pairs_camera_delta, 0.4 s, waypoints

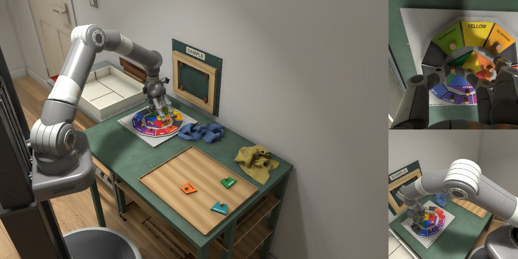R -203 -104 1746, 1 82 58, 68 42 -60, 8, tips 0 -18 175, 30 99 175, 0 14 177, -30 108 171. Camera 1009, 2 -80 -60

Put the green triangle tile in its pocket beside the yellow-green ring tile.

position x=-1 y=+3 z=+2 grip=+6 thumb thumb_x=+0 thumb_y=-4 thumb_z=+0 index index_x=+0 index_y=+0 index_z=+0 middle middle_x=+0 middle_y=+4 middle_z=+1 ring ring_x=+0 ring_y=+0 ring_z=+0
